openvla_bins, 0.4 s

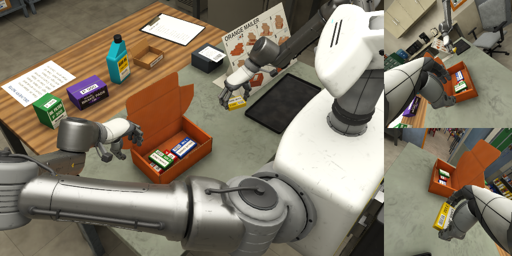R 171 -102 1402, 1 69 72, -93 27 -24, 69, tips 12 7 134, 26 93 136, 7 93 136, -11 46 60. L -185 62 1068, 11 57 81, -57 70 -42, 44, tips 14 -21 134, 25 -81 135, 6 -81 135, -11 -81 131. Base. Camera 1087, -1 -69 -73

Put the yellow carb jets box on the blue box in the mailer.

88 148 111 129 166 168 135 128 128 128 128 128 128 128 128 128 128 128 128 128 128 128 128 128 128 110 128 128 128 128 128 128 128 128 128 128 128 128 128 128 128
